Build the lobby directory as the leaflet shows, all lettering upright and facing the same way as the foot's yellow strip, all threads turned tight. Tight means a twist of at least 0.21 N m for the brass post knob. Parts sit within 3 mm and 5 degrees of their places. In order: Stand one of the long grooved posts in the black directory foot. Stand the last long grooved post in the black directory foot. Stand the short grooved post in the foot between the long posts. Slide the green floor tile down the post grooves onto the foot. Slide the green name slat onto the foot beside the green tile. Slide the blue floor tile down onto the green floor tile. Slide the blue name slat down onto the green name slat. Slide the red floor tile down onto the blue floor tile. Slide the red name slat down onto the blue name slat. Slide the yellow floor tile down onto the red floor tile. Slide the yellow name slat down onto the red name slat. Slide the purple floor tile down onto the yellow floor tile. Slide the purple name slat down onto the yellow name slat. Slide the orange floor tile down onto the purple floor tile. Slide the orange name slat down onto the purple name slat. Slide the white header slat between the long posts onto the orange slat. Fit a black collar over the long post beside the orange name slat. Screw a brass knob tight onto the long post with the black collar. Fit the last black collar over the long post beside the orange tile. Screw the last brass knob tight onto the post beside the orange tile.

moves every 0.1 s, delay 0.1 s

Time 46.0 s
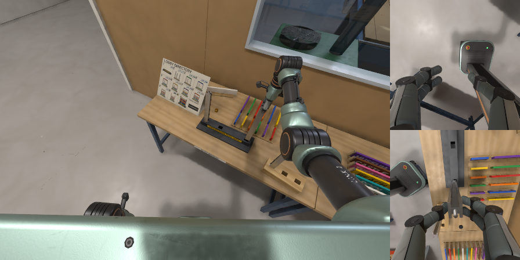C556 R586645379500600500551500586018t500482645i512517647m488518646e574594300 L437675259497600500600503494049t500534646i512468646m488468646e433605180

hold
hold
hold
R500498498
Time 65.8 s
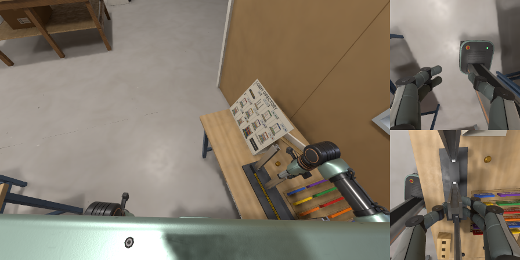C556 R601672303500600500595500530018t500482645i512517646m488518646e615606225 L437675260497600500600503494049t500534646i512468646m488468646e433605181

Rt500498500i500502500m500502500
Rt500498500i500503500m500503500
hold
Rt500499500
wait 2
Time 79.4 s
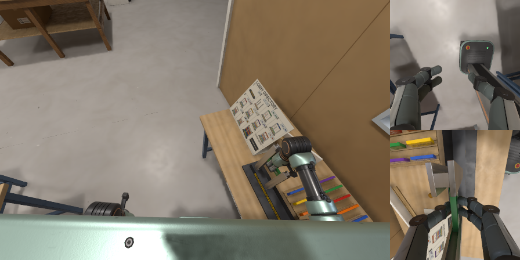C556 R597682317515599505405515472008t500487646i512511646m488512646e592623235 L437675260497600500600503494049t500534646i512468646m488468646e433605181

R498533499503500489500i500496498m500497499
R500534499i500497499
R501534499501500498500m500498499
R501535500
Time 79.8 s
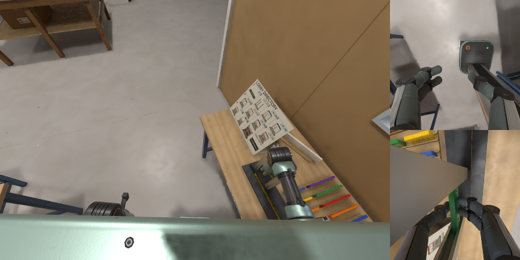C556 R597695317526596508408527472008t500486647i512511645m488512646e579627234 L437675260497600500600503494049t500534646i512468646m488468646e433605181

R500534500
R500531500
R500526500
R500517500
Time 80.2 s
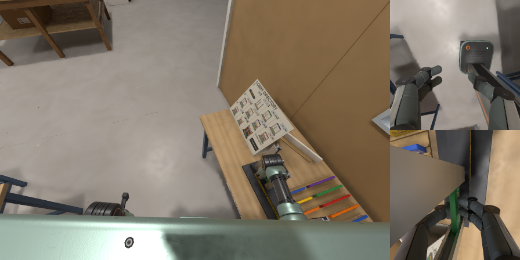C556 R597712317527596508408528472008t500486646i512512646m488512646e575628237 L437675260497600500600503494049t500534646i512468646m488468646e433605181

R500509500
hold
R501500499
hold
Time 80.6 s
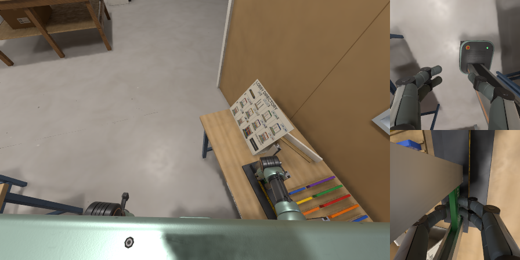C556 R596715317527596508408528472008t500487646i512512646m488513646e574628239 L437675260497600500600503494049t500534646i512468646m488468646e433605181

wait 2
Rt500504498i500498499m500498499
R501499499t500501500i500499500m500499500
R501498499t500499500i500501500m500501500
R500495499t500497500i500502500m500503500
R497484499t500496500i500504500m500504500
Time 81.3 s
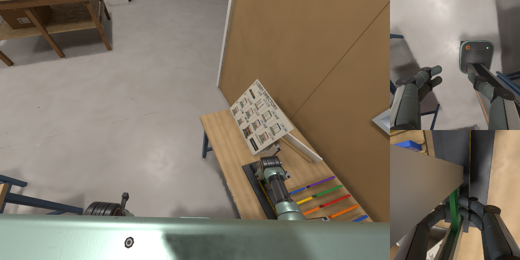C556 R597715317527596508408528472011t500485647i512513646m488514646e574628239 L437675260497600500600503494049t500534646i512468646m488468646e433605181

R491473497t500492499i500506500m500506500
R472478490500501500500t500492499i500507500m500506500
R454489482500503501500t500495499
R453492472501509502500m500503501
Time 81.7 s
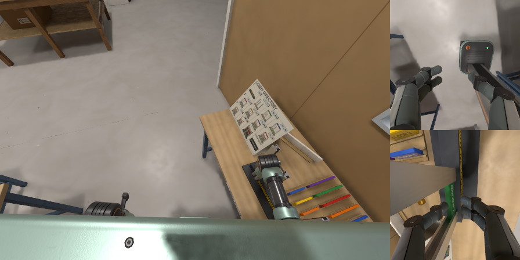C556 R588706314527596508408528474024t500478646i512519646m488520646e571629234 L437675260497600500600503494049t500534646i512468646m488468646e433605181

R463491463502514504500
R493489457502515504500
R521488454501513504500
R536488455501511503500
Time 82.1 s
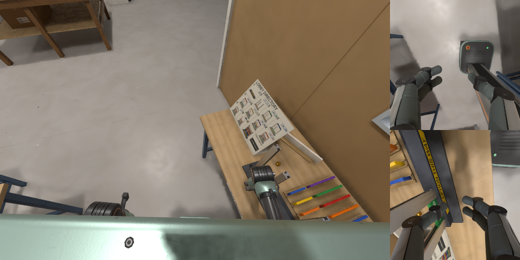C556 R579702297524597506403524493027t500477646i512521646m488522647e563628219 L437675260497600500600503494049t500534646i512468646m488468646e434605181

R540488456501511503500
R543491462502515504500
R546496472504519504500
R549504492506524504500
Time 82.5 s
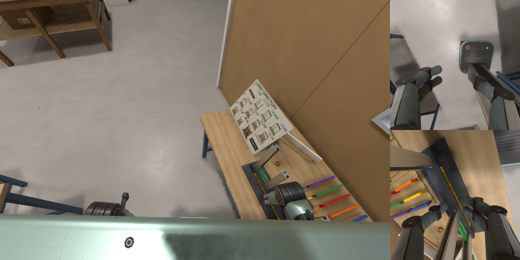C556 R596698280520598505403519514027t500477646i512521646m488522647e587617204 L437675260497600500600503494049t500534646i512468646m488468646e433605182

R550513512507528504500
R549519526507531504500
R546521531508531504500
R544521533508530504500
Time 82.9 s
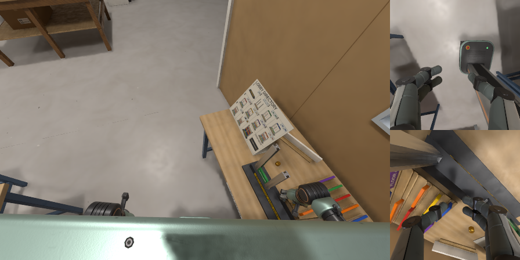C556 R617704285516598507417510555027t500477646i512521646m488522647e606608210 L437675260497600500600503494049t500534646i512468646m488468646e433605182

R542520531508529503500
R536517526507525502500
R528514521506520502500
R515507512503511501500
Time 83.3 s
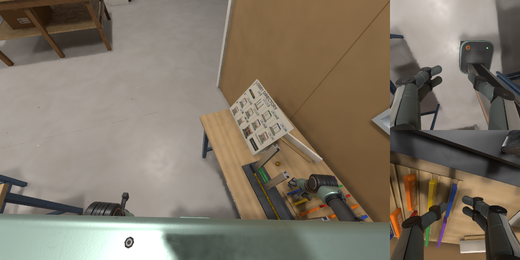C556 R635713298515598512445498584027t500477646i512521646m488522647e607613225 L437675260497600500600503494049t500534646i512468646m488468646e433605181

R504501503501504500500
R499499499
hold
hold
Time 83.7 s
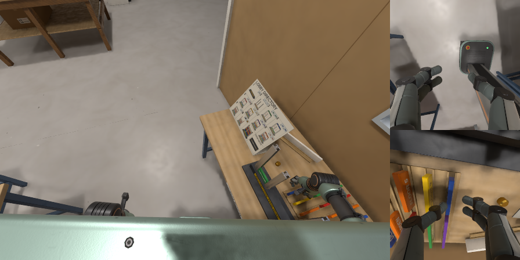C556 R638714300515598512451496587027t500477646i512521646m488522647e606614230 L437675260497600500600503494049t500534646i512468646m488468646e433605181

B505495495
B515485487
B525474479
B532466472
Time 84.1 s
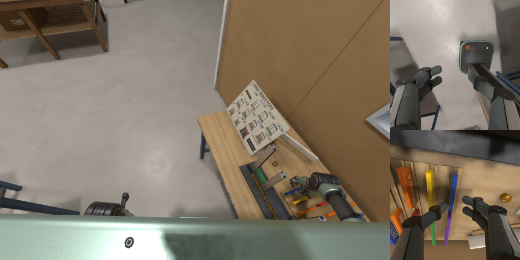C556 R639713301516598513451496587027t500477646i512521646m488522647e607614231 L438675261498600501600502494049t500534646i512468646m488468646e434605182

B537460467
B540457465
B541456465
B537460467
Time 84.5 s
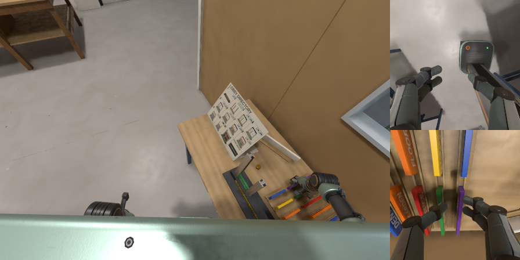C556 R637714299515598512451496587027t500477646i512521646m488522647e603614228 L437675259497600500600503494049t500534646i512468646m488468646e430605177

B531467472
B524475478
B514485487
hold
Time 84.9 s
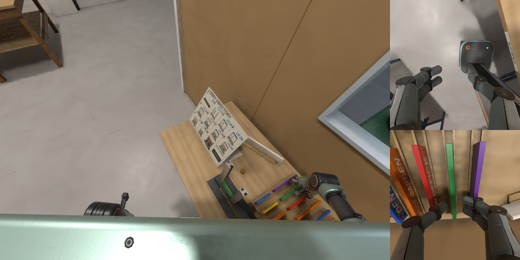C557 R636715299515598512451496587027t500477646i512521646m488522647e604614228 L436674259496600500600504494049t500534646i512468646m488468646e430605179

hold
hold
hold
hold
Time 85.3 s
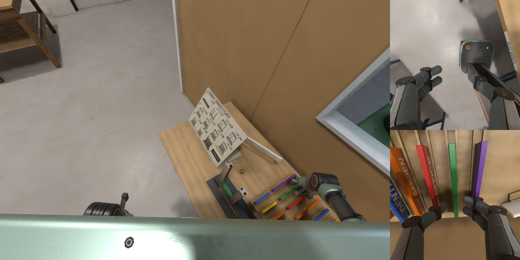C556 R638714300515598513451496587027t500477646i512521646m488522647e607614230 L437675260497600500600503494049t500534646i512468646m488468646e433605182

hold
hold
hold
hold
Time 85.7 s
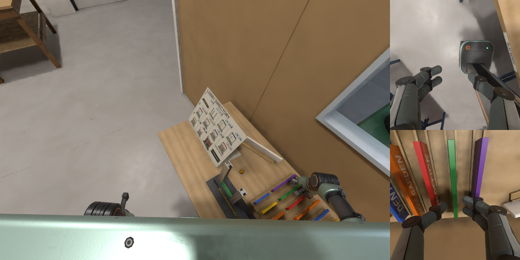C556 R637715300515598512451496587027t500477646i512521646m488522647e605614229 L437675259497600500600503494049t500534646i512468646m488468646e432605181

hold
R500502500497500504500
R501507501493500508500t500503500i500497501m500497500
R502513502491500510500t500503499i500499500m500497499
